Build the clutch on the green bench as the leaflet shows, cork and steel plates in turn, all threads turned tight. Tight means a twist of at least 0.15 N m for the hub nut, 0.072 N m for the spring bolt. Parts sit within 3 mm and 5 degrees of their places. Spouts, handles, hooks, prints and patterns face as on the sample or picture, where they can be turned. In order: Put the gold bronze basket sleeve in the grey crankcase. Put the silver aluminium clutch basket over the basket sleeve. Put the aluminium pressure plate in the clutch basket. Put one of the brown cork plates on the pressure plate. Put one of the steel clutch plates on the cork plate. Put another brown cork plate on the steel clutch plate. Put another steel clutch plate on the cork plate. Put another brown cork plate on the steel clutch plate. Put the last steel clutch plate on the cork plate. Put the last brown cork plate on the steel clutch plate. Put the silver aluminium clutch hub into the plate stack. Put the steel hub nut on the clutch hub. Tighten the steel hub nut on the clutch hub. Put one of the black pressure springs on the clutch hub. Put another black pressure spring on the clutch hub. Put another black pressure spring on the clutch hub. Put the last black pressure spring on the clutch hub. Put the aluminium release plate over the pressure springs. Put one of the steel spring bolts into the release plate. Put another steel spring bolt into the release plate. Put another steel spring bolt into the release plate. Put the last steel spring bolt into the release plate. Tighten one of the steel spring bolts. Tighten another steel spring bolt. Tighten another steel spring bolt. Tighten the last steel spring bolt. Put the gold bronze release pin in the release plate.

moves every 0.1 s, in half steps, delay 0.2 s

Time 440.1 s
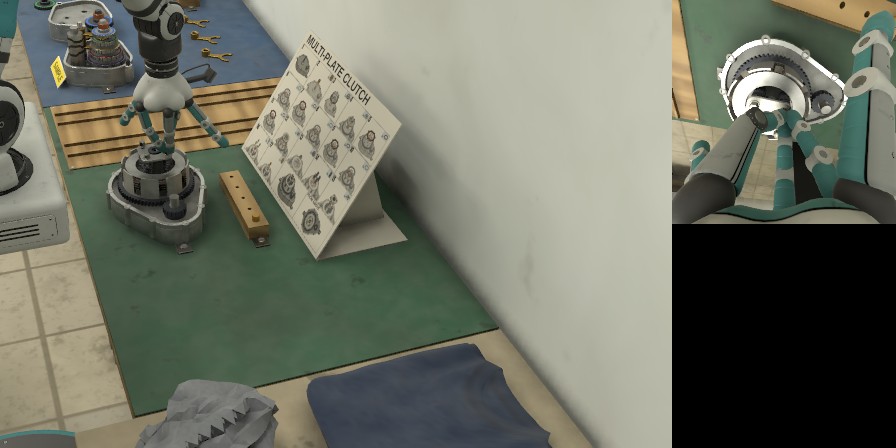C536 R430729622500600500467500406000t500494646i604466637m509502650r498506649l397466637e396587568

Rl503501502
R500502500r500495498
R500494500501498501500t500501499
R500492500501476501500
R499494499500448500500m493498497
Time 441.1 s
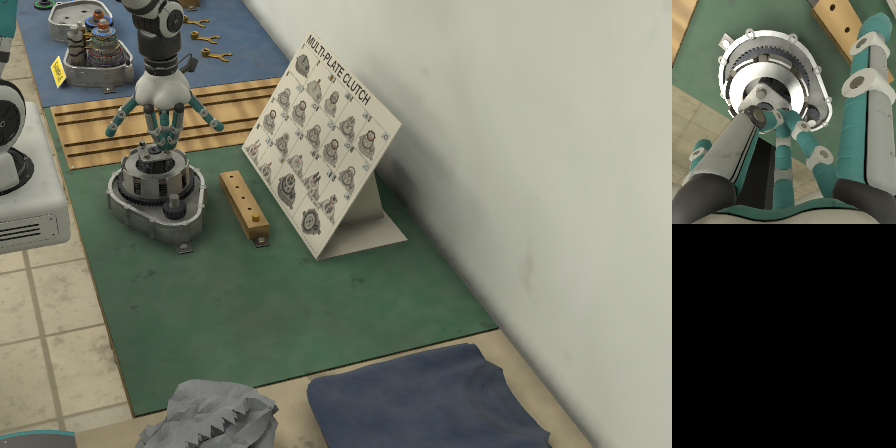C536 R430728623500600501528500404000t500493646i603466638m508502650r495505649l399467638e395587567

R500500497500396500500
R499500499500394500500
R499498499501394499500
R499498499501394499500
R499498496500396500500r503496498
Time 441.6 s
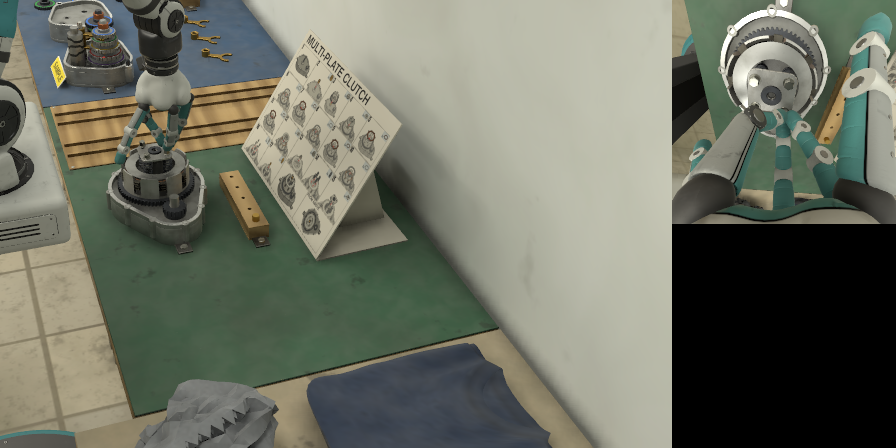C536 R430728623500600500595500469000t500493646i603466638m508502650r495505649l399467638e396587567

R500500497499396499500
R500500497500394500500
R499498499500394500500
R500498497500396500500
R500498497500394500500
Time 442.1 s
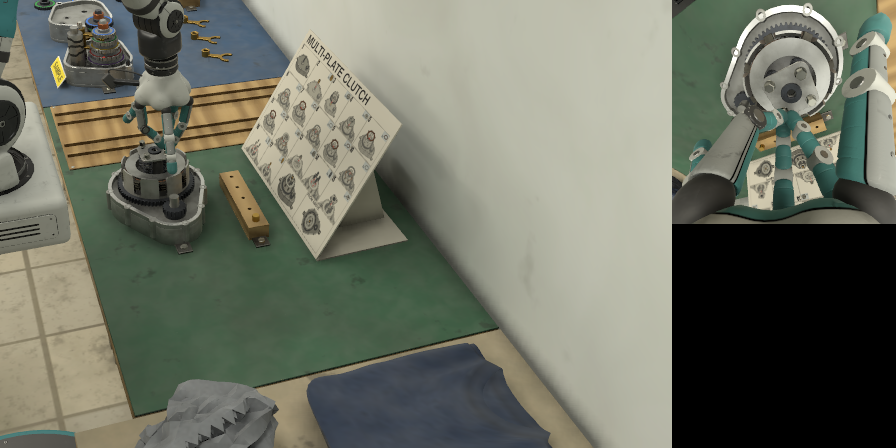C536 R430728623500600500579500562000t500493646i603466638m508502650r495505649l399467638e395587567

R499498499500394500500
R499498499501396499500
R500500497501396499500
R499500496499394499500
R500498497499394499500
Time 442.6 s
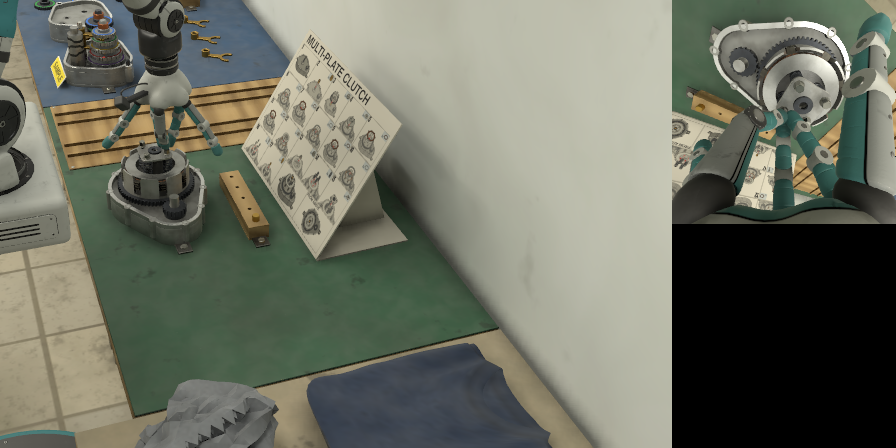C536 R430728623500600501493499600000t500493646i603466638m508502650r495505649l399467638e395587567

R499498499500394500500
R499498499500396500500
R500498497500396500500
R500498497501394499500
R499498496501394499500
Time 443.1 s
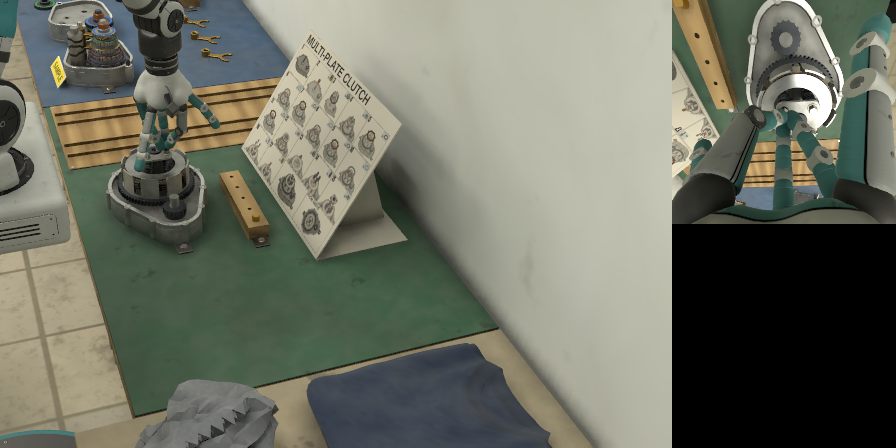C536 R430728623500600500414500550000t500493646i603466638m508502650r495505649l399467638e395587567

R497498497500394500500
R499498499500396500500
R499500499500402500500
R500500497500416500500
R500498497500440500500
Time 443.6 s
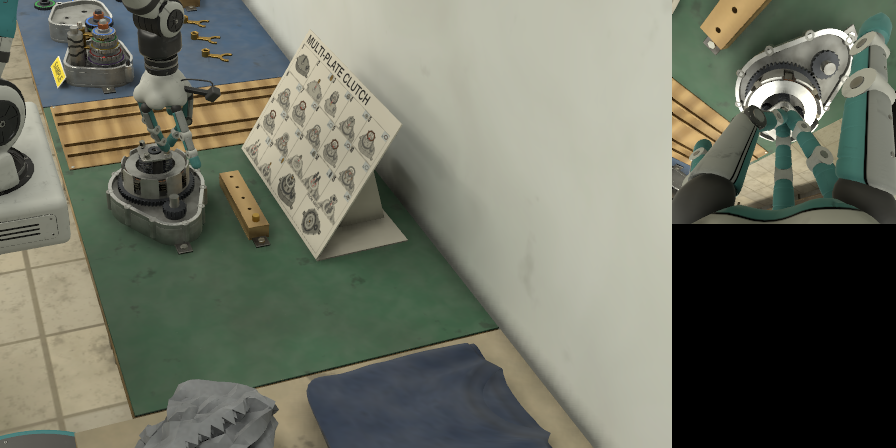C536 R430728623500600500410500457000t500493646i603466638m508502650r495505649l399467638e395587567

R500498497501472499500
hold
hold
hold
R499508499
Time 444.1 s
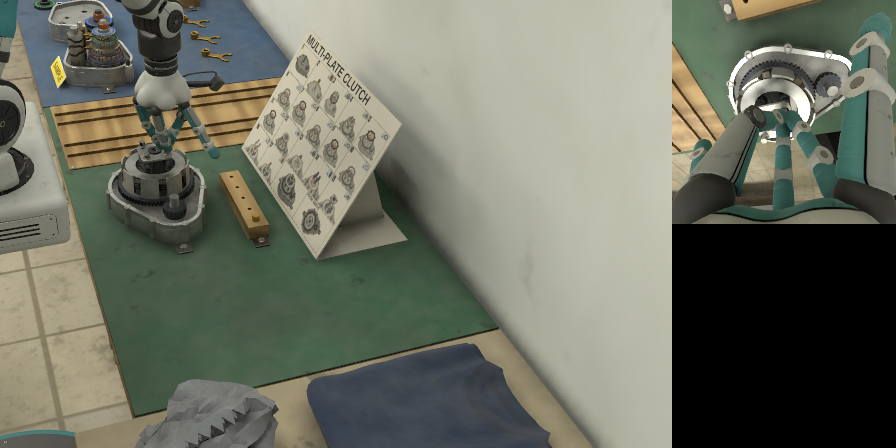C536 R430728623500600501431501428000t500493646i603466638m508502650r495505649l399467638e395587567

R500516497500506500500
R500512497500530500500
R500510497500558500500
R501510499500584500500m494499498
R501510499500600500500
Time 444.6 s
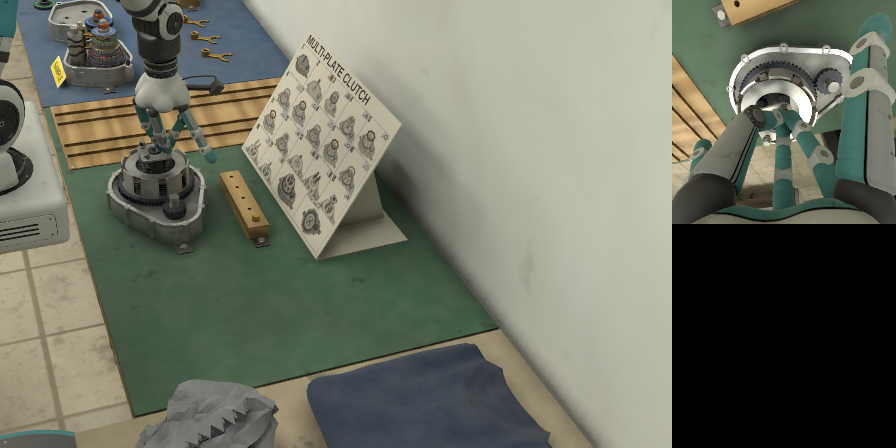C536 R430729623500600501421501439000t500493646i603466638m508501649r496504649l399467638e396587568

R500510497500606500500
R500510497501606501500
R500510497501606501500t500501499
R501510496500606500500
R501510496499608501500
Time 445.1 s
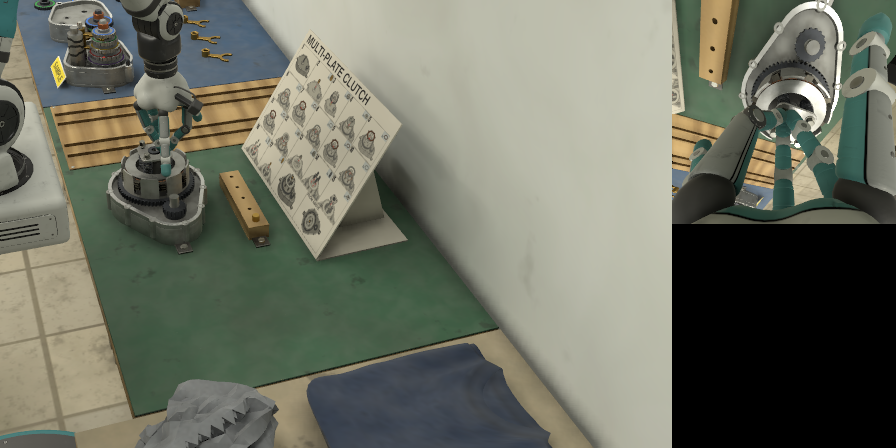C536 R430729623500600501403500525000t500492646i603466638m508501649r496504649l399467638e396587568

R500510497499608501500
R500510494500606500500
R500510494500606500500m494500499
R499510496500608500500
R499510496499608501500
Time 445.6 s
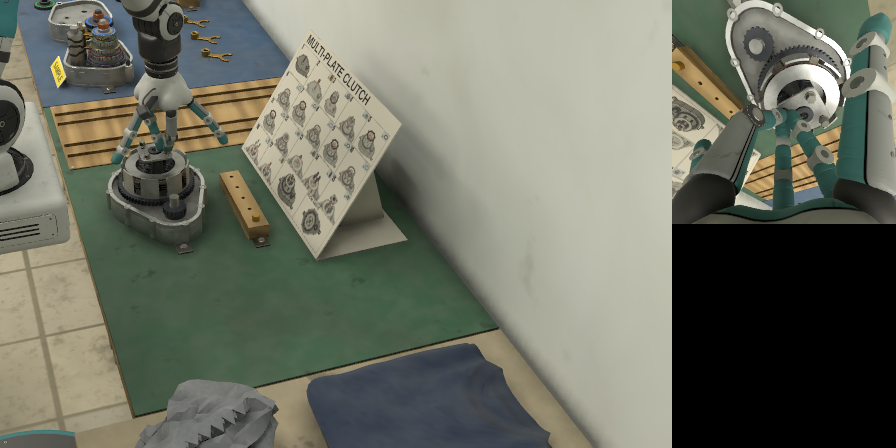C536 R430729623500600501458500591000t500492646i603466638m508501649r496503648l399467638e396587568

R497510494500606503500r503498498
R499510493500606503500m494501498
R497510494500608500500
R497510494499608501500
R497508494500606503500t500503498m493499498r504497498
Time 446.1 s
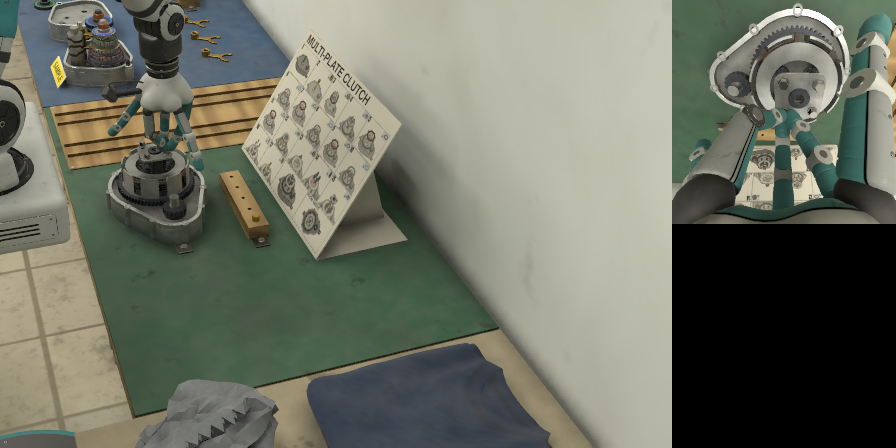C536 R431729623500600501560499580000t500492646i603466638m508501649r495504648l399467638e396587568

R496510496501606501500t500514491i504499497m486489491r511488491
R496510496500608500500t500524482i502500498m479481482r517479482l502501502
R496510496499608501500t500527479i500501500m477478479r519476479l506502504
R497510497500606503500t500525480i497501502r518477479l507502504
R496510499501606501500i494502504r518476478
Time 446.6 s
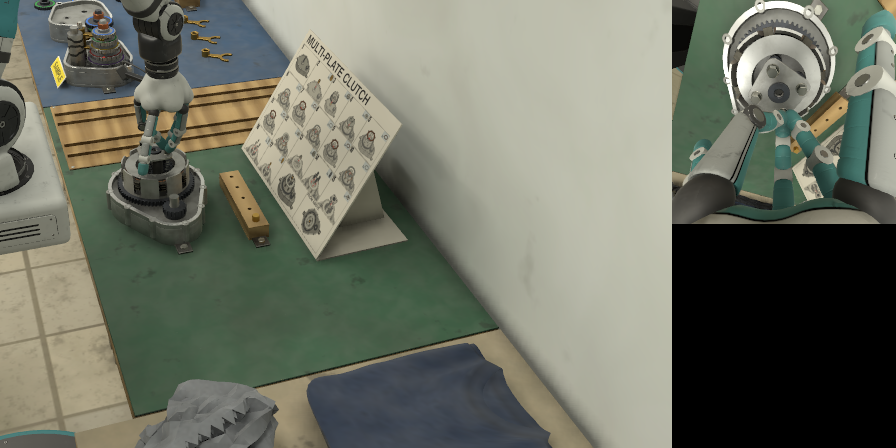C536 R431729623501600500600499495000t500495644i604466637m508500649r496504648l399467639e396587568

R496510499501608501500i494502504m477478478r518476478l505501503
R496510499501608501500t500525480i494502504m476478478r518476478l505502503
R497510497501606501500t500525481i495502503
R496510499501606501500i496501502l503501501
R499510499501606501500t500520484i494502503m479481482r515479482l504501502
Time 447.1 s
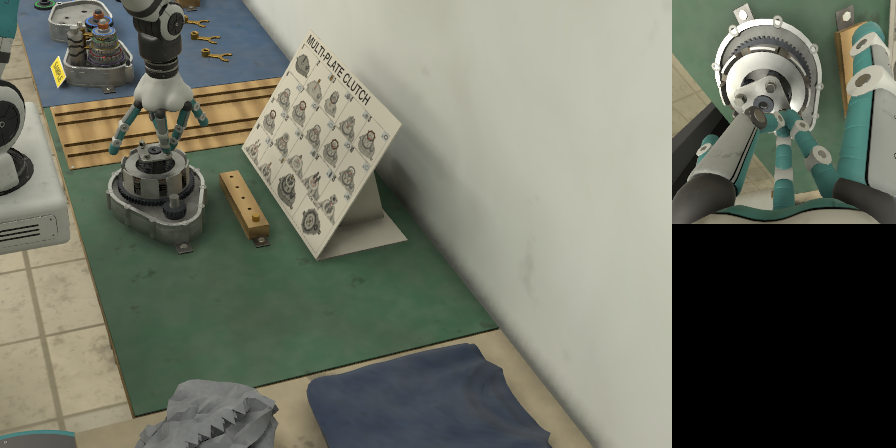C536 R430729623500600500552500414000t500496644i597469641m508500649r497504648l408470644e396587568

R499510499500598500500t500514489i493502504m482487487r511484487l507502503
R499510499500584500500t500508493i493502503m486492492r508490492l507502503
R499510499501554501500t500502497i493502503m491498496r504495496l507502503
R499510499501524501500t500498500i497501501m493502499r501499499l502501500
Rt500498500i503499498m493502499l493498497
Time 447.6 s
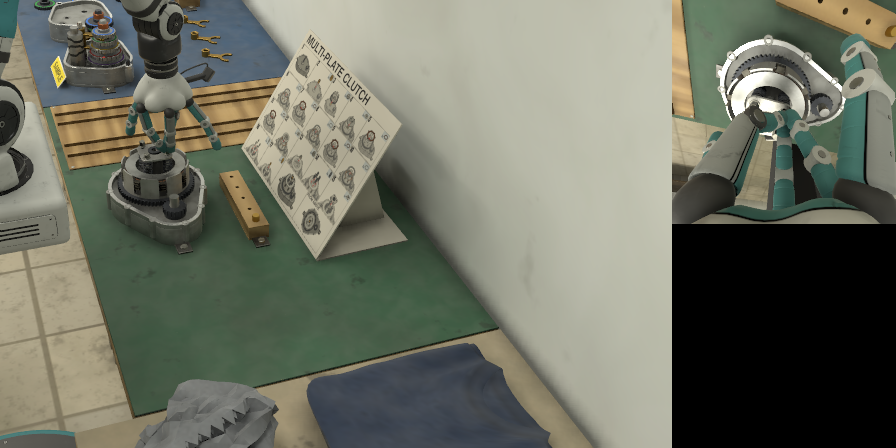C536 R430729623500600500470500405000t500495644i588471646m508500649r497505648l416472647e396587568

Ri509497495m493502499l487496494
Ri511496494l486495493
R499502499i510497495l489497494
R499492499500498500500i507498496l493498496
R499490499500478500500i504499497l495499497
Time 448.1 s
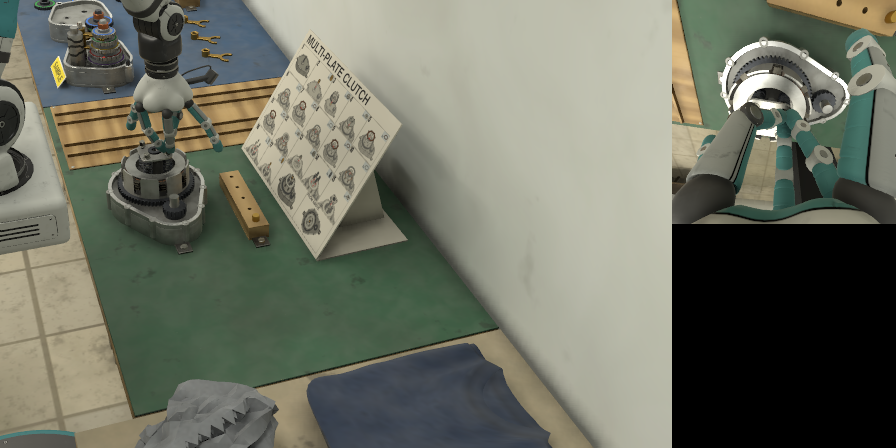C536 R430729623500600500465500406000t500492644i595469642m509501649r497505648l405469642e396587568

R499492496500450500500i503499498l497499498
R499496496500424500500t500501500
R500498497500406500500
R499500499500398500500
R499500499500396500500m495500498
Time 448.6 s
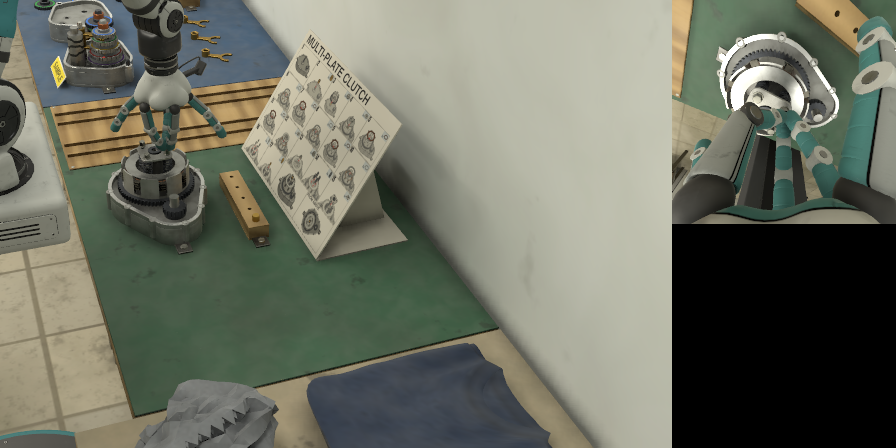C536 R430728623500600500507500400000t500492644i601467638m508502650r495506649l399467639e395587567

R500500497501394499500
R500498497501394499500
R500498497500396500500
R499498499500396500500
R500498497500394500500t500501500
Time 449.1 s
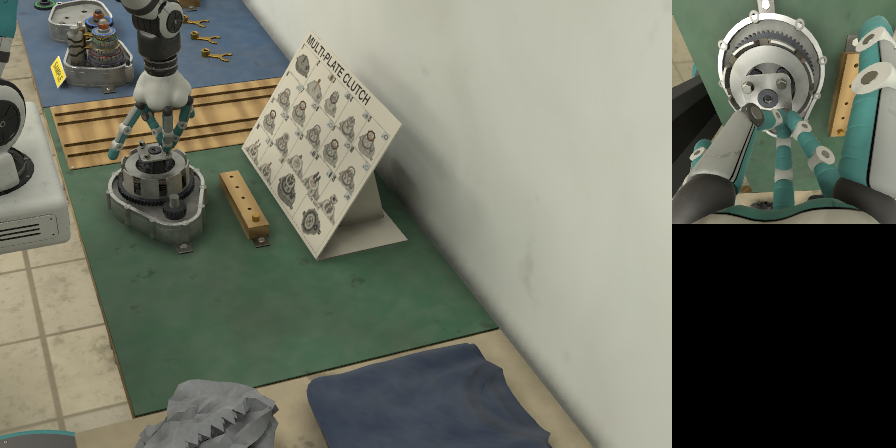C536 R430728623501600500586500449000t500493644i601467638m508502649r495506649l399467638e395587567

R500498497500394500500
R500500497500394500500
R499500499500396500500m494500499
R499498499500396500500
R500498497499394499500
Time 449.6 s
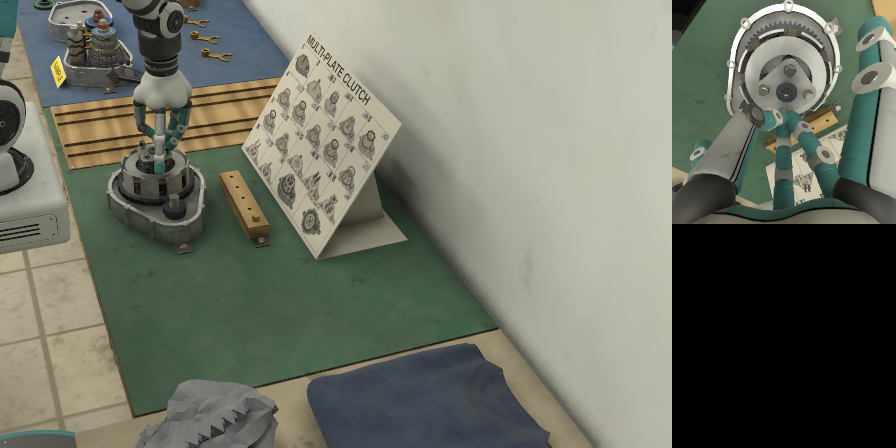C536 R430728623500600501594500534000t500493644i601467638m508503649r495506649l399467638e395587567

R500498497500394497500
R499498499500396500500t500501500
R497498497500396500500
R500500497500394500500
R500500497500394500500
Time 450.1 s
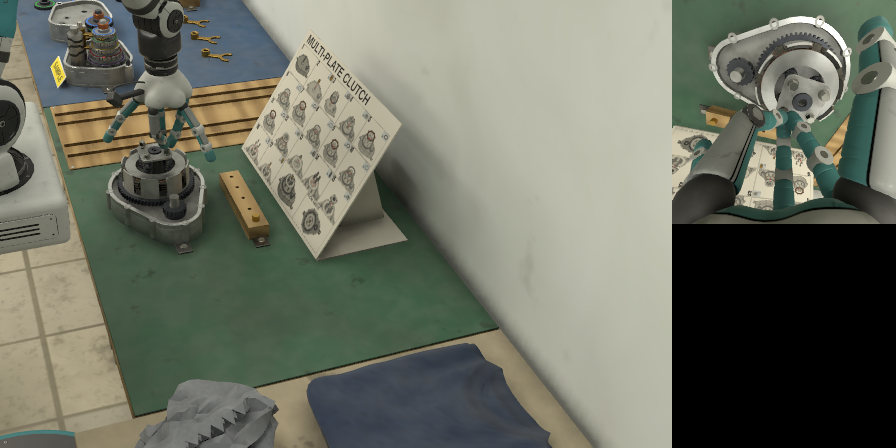C536 R430728623500600500515500599000t500493645i601467638m508503650r495506649l399467638e395587567

R500498497500394500500t500501500r503498498
R499498499500396500500
R499498499501396499500
R499498496501394499500
R499498496499394499500
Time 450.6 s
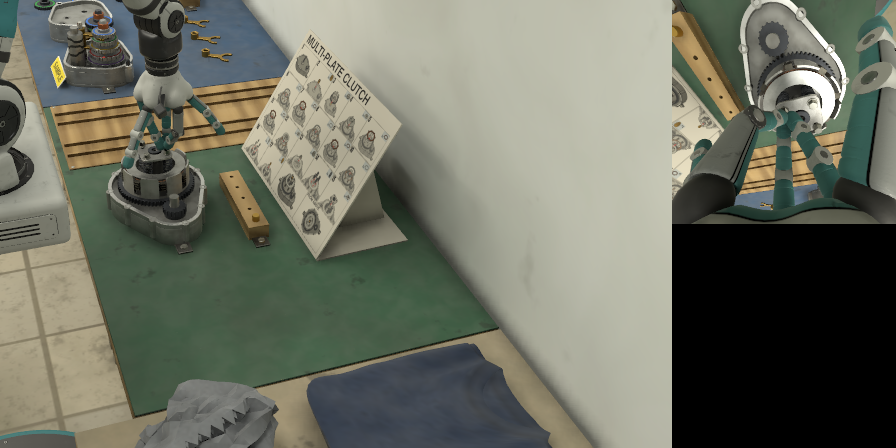C536 R430728623500600500427500568000t500494645i601467638m508503650r495507649l399467638e396587567

R500498497499396499500
R499498499500396500500
R499498499500394500500
R500498497500400500500
R500498497500414500500
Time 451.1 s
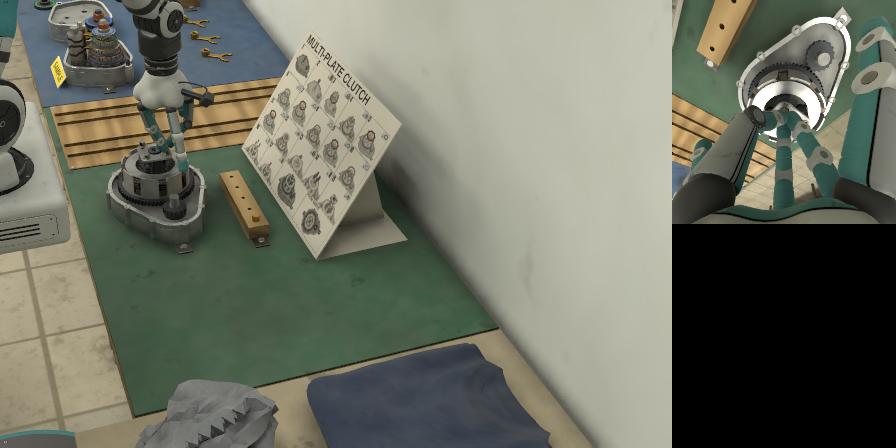C536 R430728623500600500403500477000t500494645i601467638m508503650r495507649l399467638e395587567

R500500497501438499500
R499500499501470499500
R497498497500492500500
hold
R500498497
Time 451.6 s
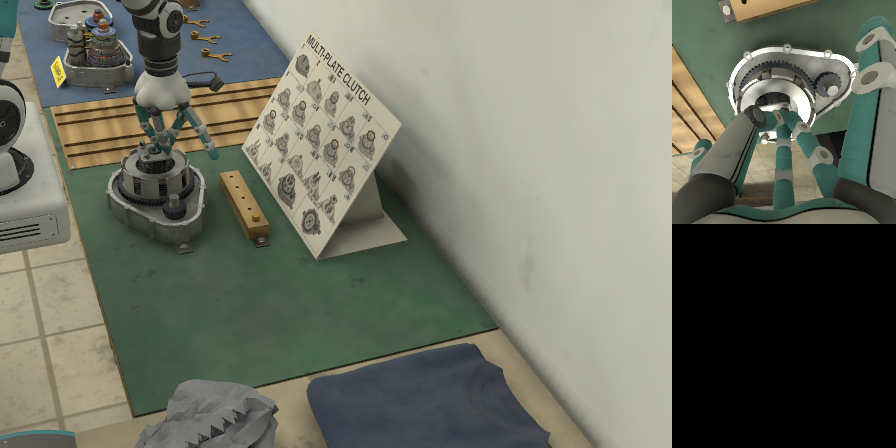C536 R430728623501600500430501429000t500494645i601467638m508503650r495507649l399467638e395587567

R500502497
R500512497
R500516497501514501500
R499510499501542501500
R500510500500570500500
R500508500500590500500
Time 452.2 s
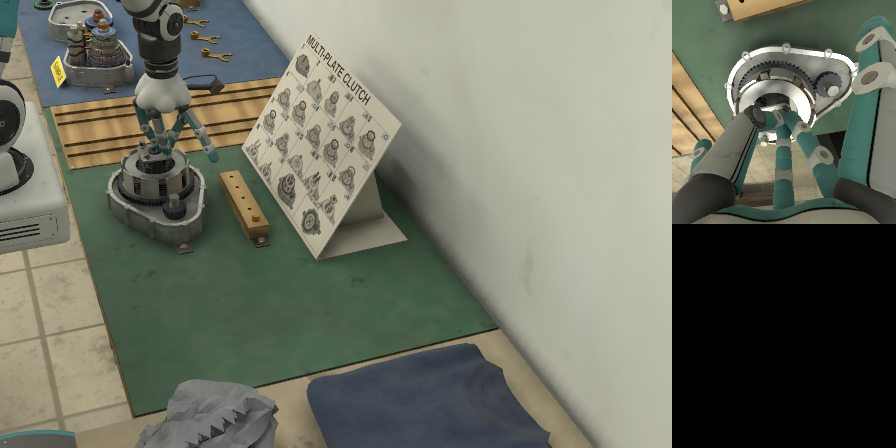C536 R430729623500600500427500431000t500494645i601467638m508503650r495506649l399467638e396587568

R500508500500602500500
R501508499500606500500
R501508499500606500500
R500508497500606500500
R500508497501606499500
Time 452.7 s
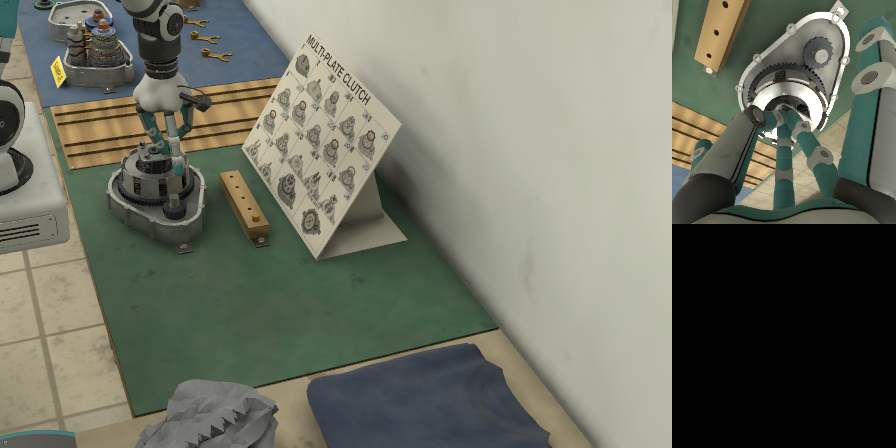C536 R430729623500600500400500505000t500494645i601467638m508502650r496506648l399467638e396587569

R500508497501606499500
R500508497501606501500
R500508497501608501500t500503498i502499499m492498497r504495497l498499498
R501508496500608500500t500504498i503499498l496499497
R501508496499606501500i504499497m492497497
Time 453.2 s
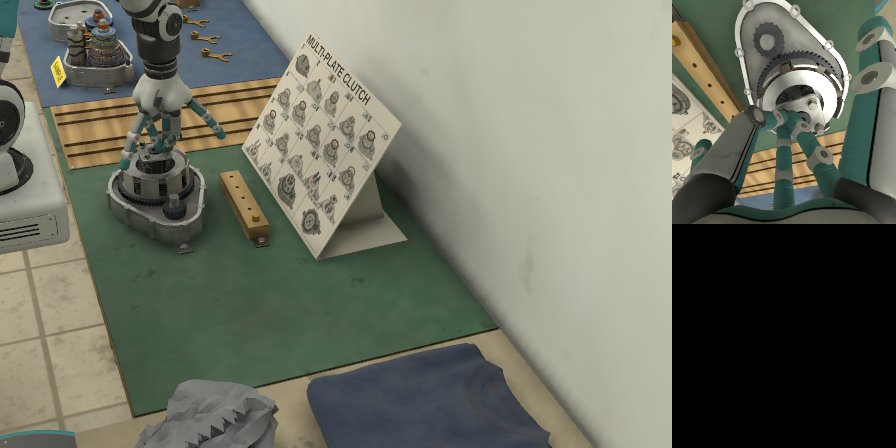C536 R430729623500600501447500585000t500493645i601467638m508502650r496506648l399467638e396587568

R501508496499606501500r504495497l497499498
R500508494500606500500i502499498m491497497r505494497l498499498
R499508496500606500500
R499508496501606501500
R499508496500608503500m491497496
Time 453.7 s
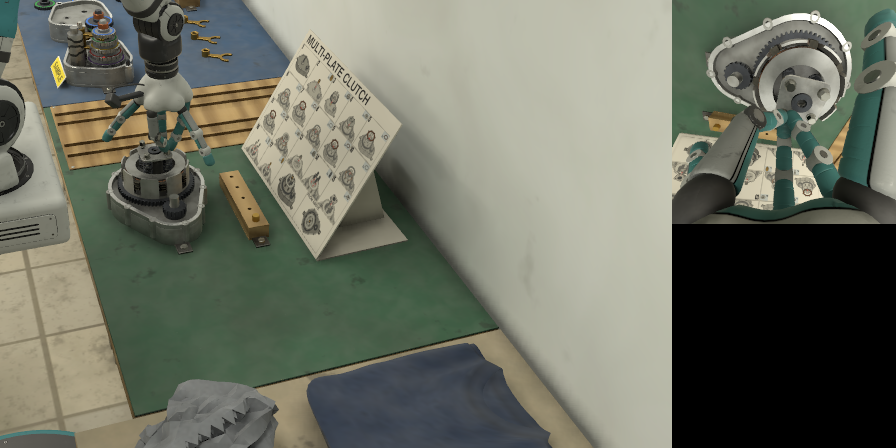C536 R430729623500600501541499591000t500493645i605466635m508502650r496506648l395466635e396587568

R497508494499608501500t500505498i501500500m490496496l499500500
R497510494499606501500
R497508494500606500500
R497508494501606501500i501500499r506494496
R496510496500606503500i502499498
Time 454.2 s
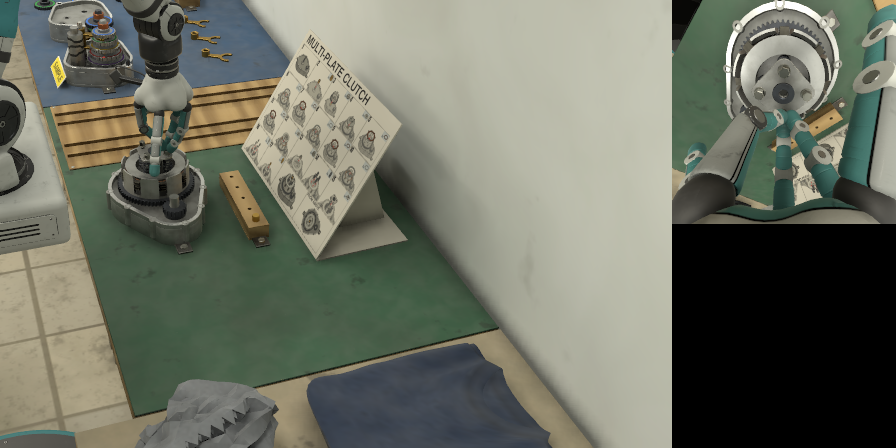C536 R431729623501600501599499517000t500493646i607465634m508502650r496505649l393465634e396587568

R496510496500606503500r505493497
R497510497499608501500r505493496
R497510497500608500500
R496510499501606501500m490496496
R496510499501606501500
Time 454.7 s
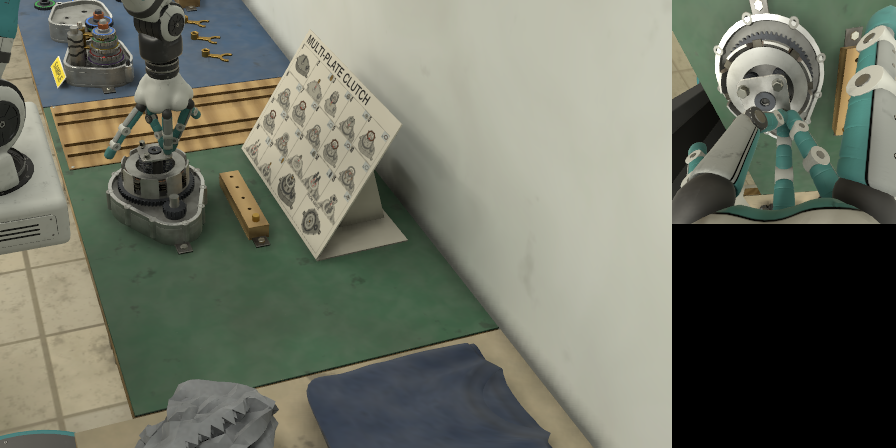C536 R431729623500600500569500428000t500494646i607465635m508502650r496505649l393466634e396587568

R497510500501604501500
R497510500500592500500
R499510499500572500500t500505497m489495495r505492495l501500500
R500510500501542501500t500506496i502500498m489494495l501500501
Rt500504497m490496496r504494496
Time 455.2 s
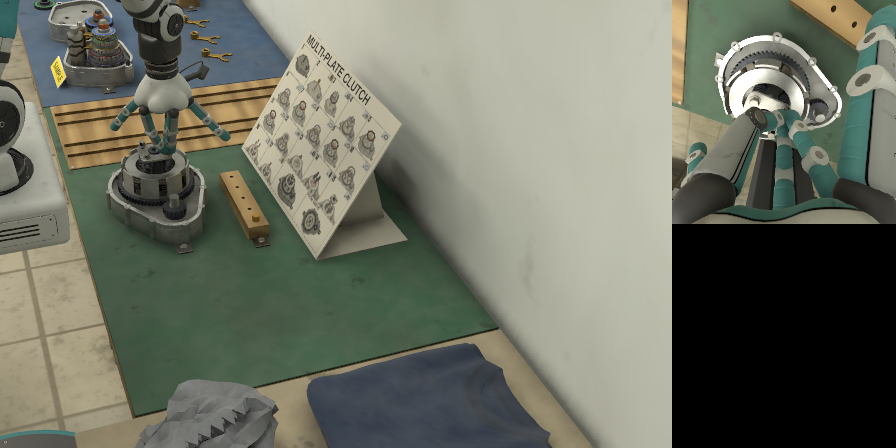C536 R430729622500600500484500401000t500494646i607465635m509502650r497506649l393466635e396587568

Rt500504498
Ri503499497
R499506501l499500499
R499498501l498499498
R500490500500494500500
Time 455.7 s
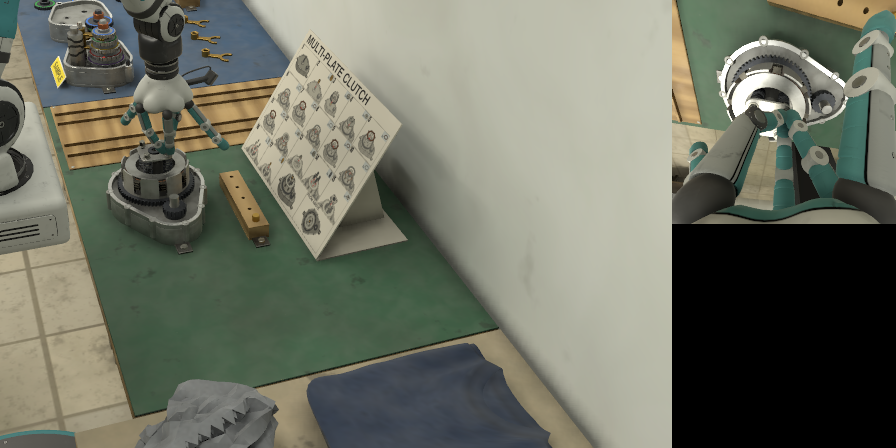C536 R430729622500600500466500406000t500494646i605466636m509501650r496506649l394466635e396587568

R499490499501468499500t500506497m489495495r505492496l501500500
R497494497501440499500t500507496m489494495r506492495l502501502
R499498496500416500500i504498497r507491494l503501502
R500498497500402500500t500508496m488492494r508490494
R500498497500396500500t500509495i503499498m488492493r508490493
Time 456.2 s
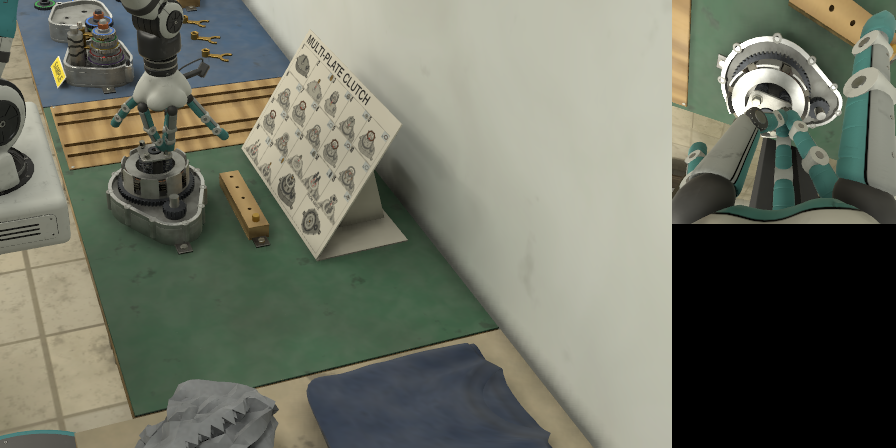C536 R430728623500600500496500400000t500494646i604466637m508502650r496505649l394465635e395587567

R500498497500394500500t500503499i496501503m491497497r504495497l506502504
R499500499500394500500t500502499i497501503m492499498r504496498
R499500499500396500500t500502499i498501501m493499498l504501503
R500498497500396500500t500502498i502500498l501500501
R500498497500394500500i502500499l499500499
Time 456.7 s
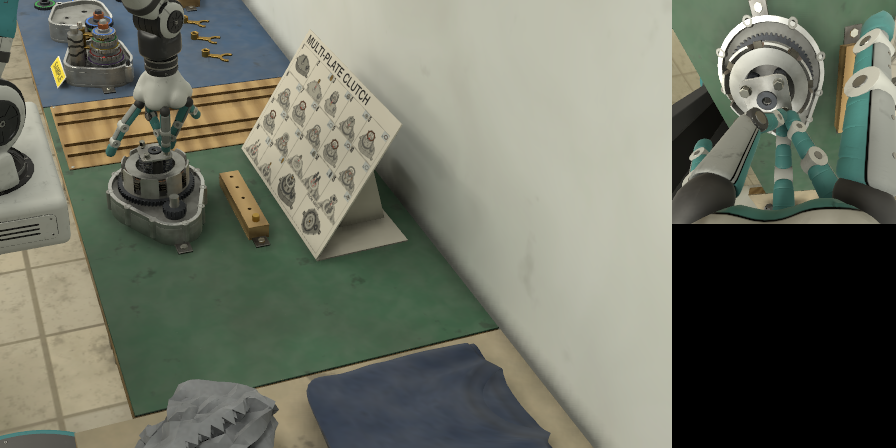C536 R430728623500600500580500440000t500493647i604466637m507502650r495505650l400468639e396587567

R500498497501394499500t500502498i498501502
R499500499501396499500t500502498i497501502m493499498l499500499
R499498499500396500500i499500500
R500498497500396500500i502499498
R500498497500396500500t500502499i499500500m493500498r504496497
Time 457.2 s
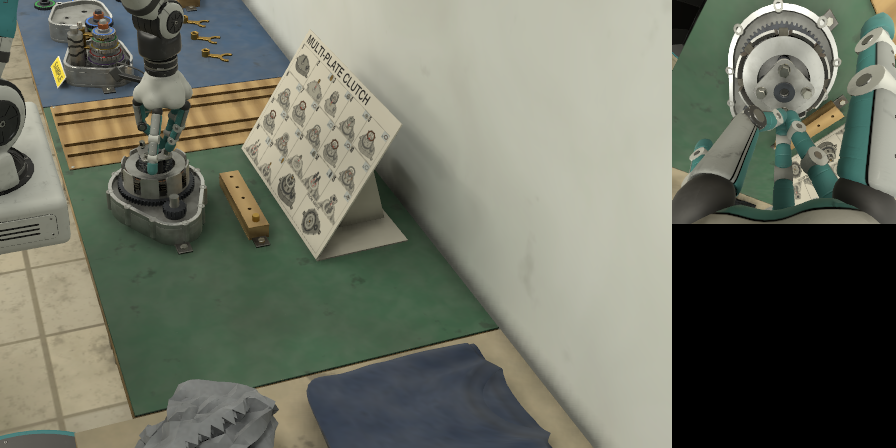C536 R430728623500600501595500532000t500492646i602467638m507501650r495505650l400468639e395587567

R500500497499394499500l499500500
R499500499499394499500
R499498499500396500500
R500498497500396500500t500502498
R500498497500394500500m494501499
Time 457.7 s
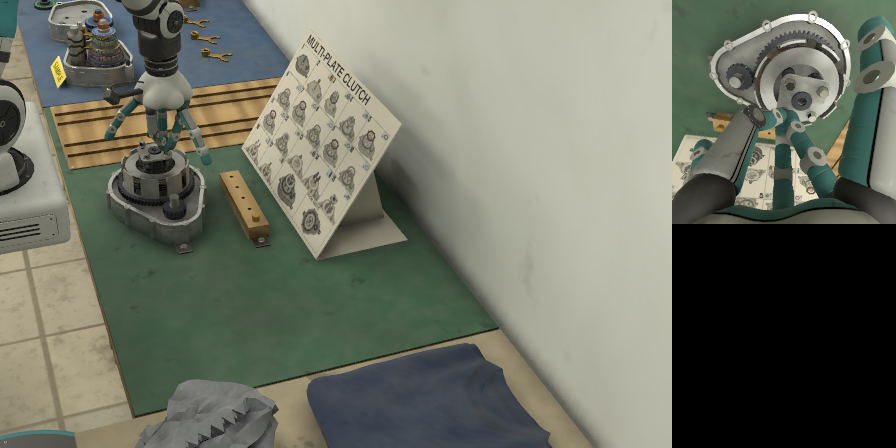C536 R430728623500600500526500596000t500492646i601467638m507501649r495504650l398467638e396587568

R497498497500394500500
R497498497501396499500t500502499r504496498
R500498497501396499500
R500498497500396500500
R500500497500396500500t500501499
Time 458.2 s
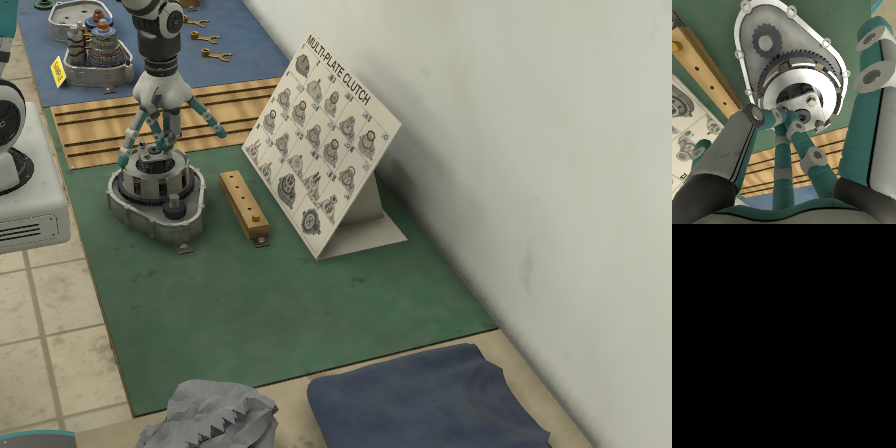C536 R430728623500600501435500576000t500491646i601467638m507501649r495504650l398467638e395587567

R499500499500394500500m494502499r504497497
R499498499499394499500
R500498497500396497500
R499498496501396499500m495502499r503497498
R499498496500406500500
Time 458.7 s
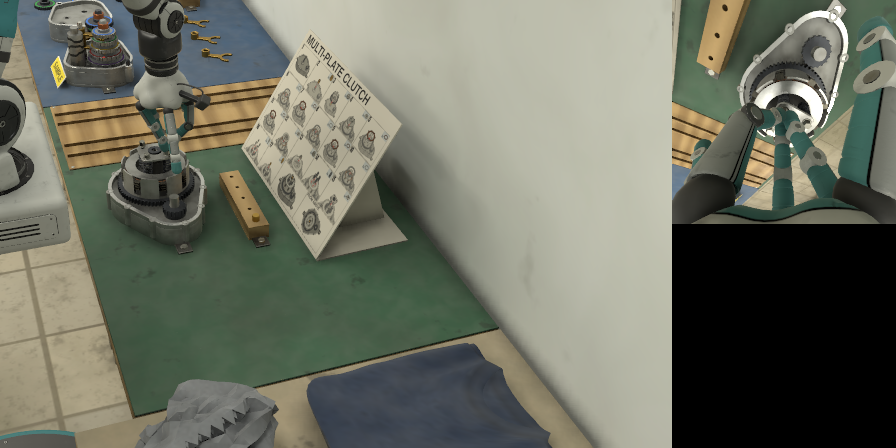C536 R430728623500600500401500489000t500491645i601467638m507501649r494504650l398467638e396587568

R499498499500422500500
R500498500500450500500
hold
hold
R499508496t500501499m495503500
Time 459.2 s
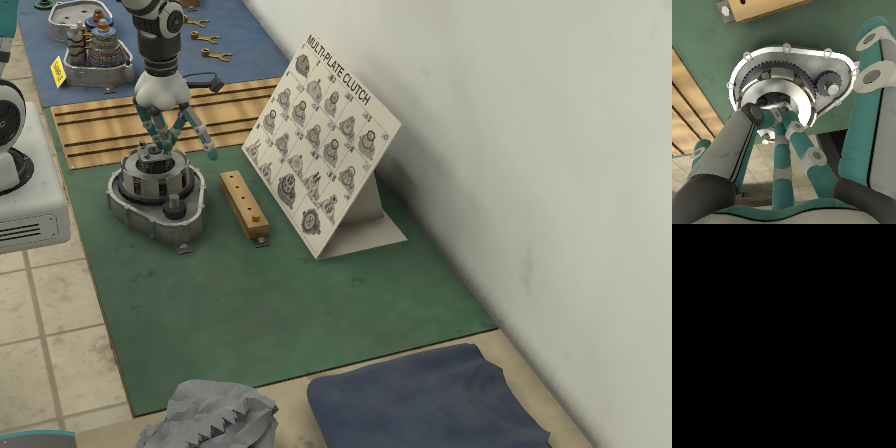C536 R430728623500600500429500429000t500491645i601467638m507501649r494504650l398467638e396587567

R499518496500506500500
R500514497500530500500m496503499
R500512497500558500500m496504499
R501512499501582501500t500501499m496505499
R500510497501598501500
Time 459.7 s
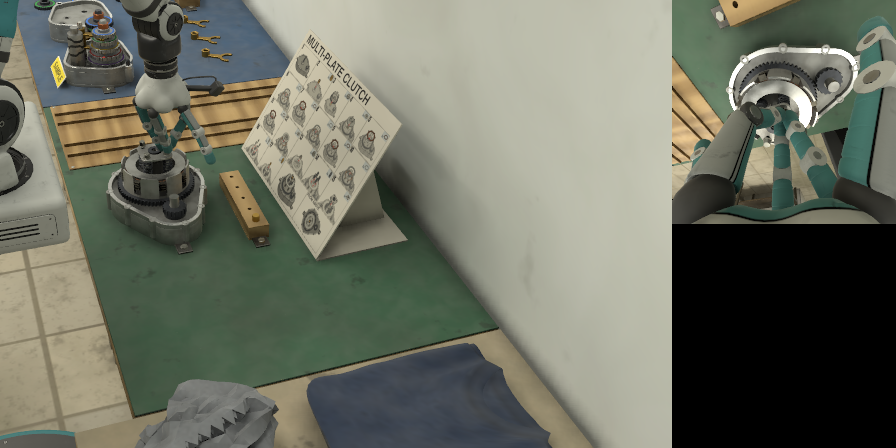C536 R430729623500600500420500440000t500490645i601467638m506500649r494503649l398467638e396587568

R500512497500606500500r503498498
R501512499500608500500
R500510497500606500500
R501510496500606500500
R501510496499606501500
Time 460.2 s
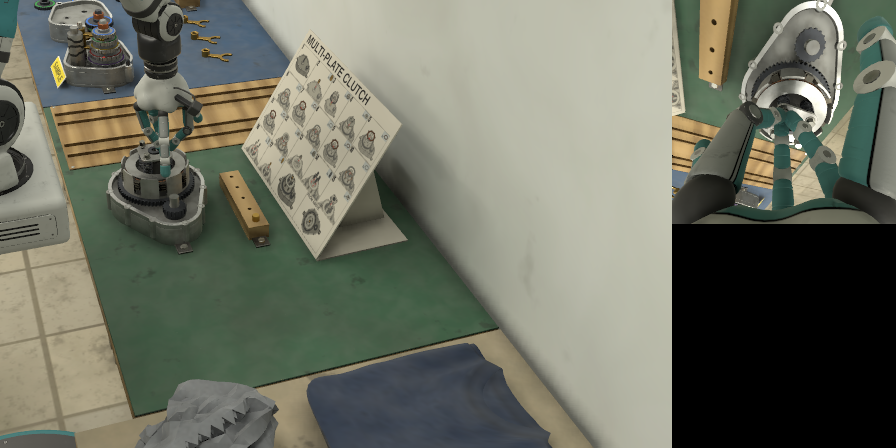C536 R430729623500600501404500526000t500491645i601467638m508501648r494502649l398467638e396587568

R500510494500608503500
R499510496501608501500
R499510496500606500500
R499510496499606501500r504498499
R499508496499606501500
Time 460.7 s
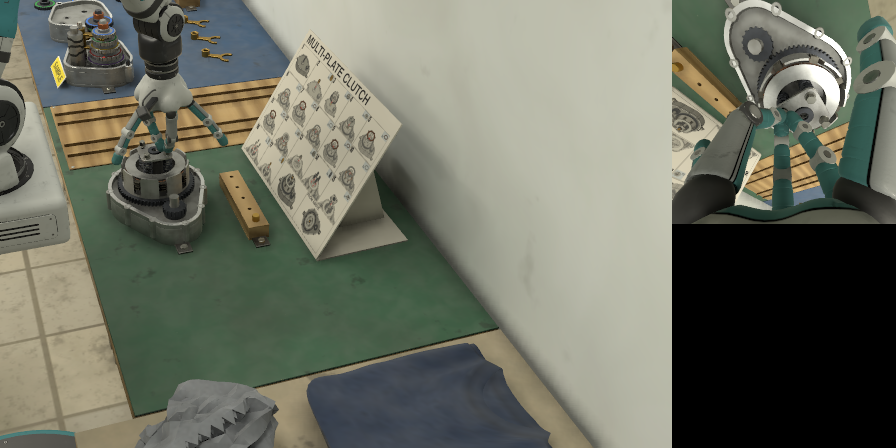C536 R430729623500600501468499595000t500491645i601467638m507501648r494502649l398467638e396587568

R499508493499608501500
R497508494499608501500t500502499
R497510494500606500500t500502499
R497510494501606501500
R496510493500606503500
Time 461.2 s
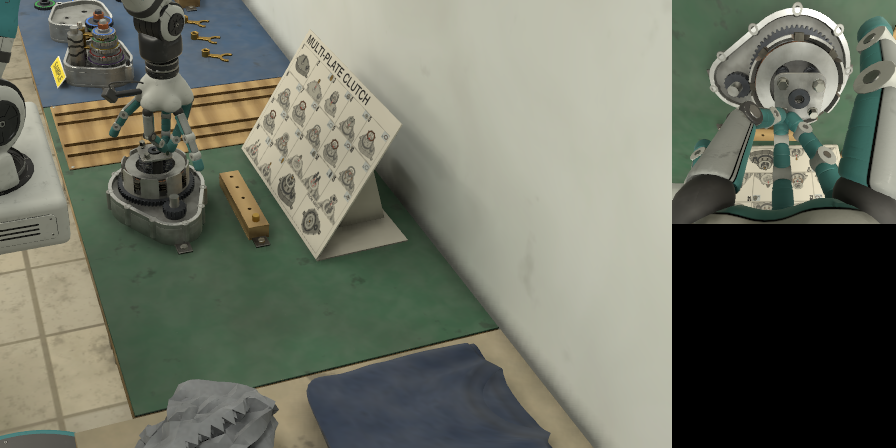C536 R431729623501600500560499580000t500490645i601467638m507503649r494501649l398467638e396587569

R494510494500608503500
R496510496499608501500
R496510496500606500500r504499498
R494510497501606501500
R494510497501606501500
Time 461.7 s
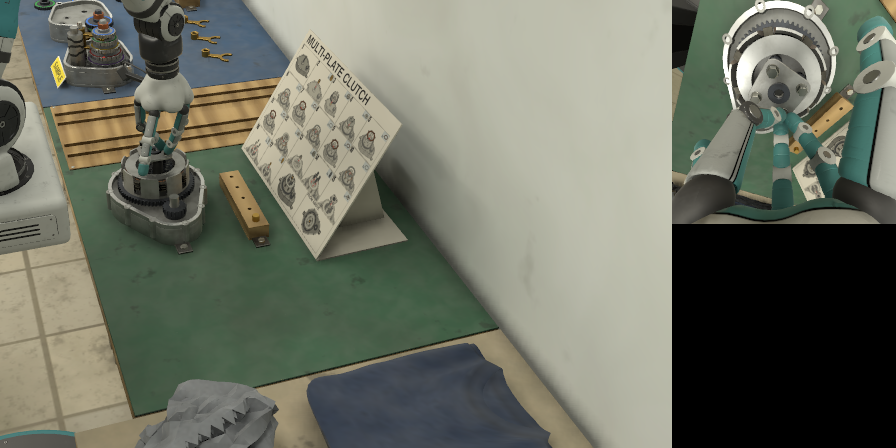C536 R431729623501600500600499495000t500490645i601467638m506504649r494501649l398467638e396587569

R497510497501608501500
R497510500501608501500i501500500
R497510500501606501500t500502500
R497510500501606501500
R499510499501606501500
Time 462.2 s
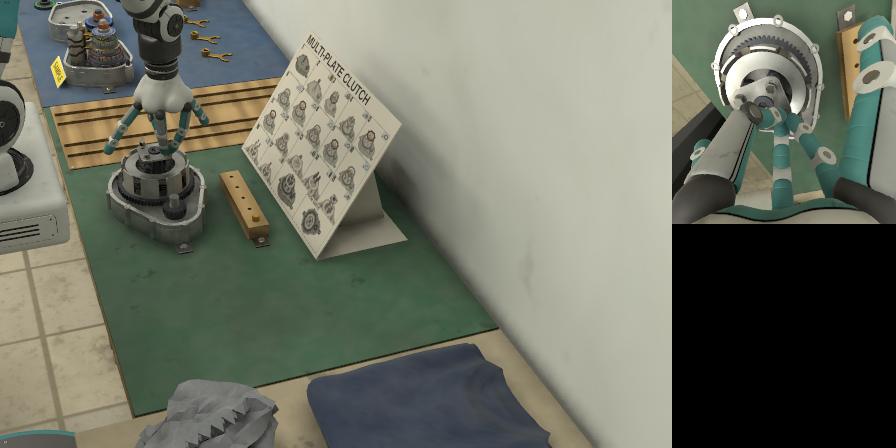C536 R430729623500600500552500415000t500491645i602467638m507505649r494502649l398467638e396587568

R500510500500598500500i499500500r503498498
R500508500500584500500
R500508500500554500500
hold
R500508500501506499500
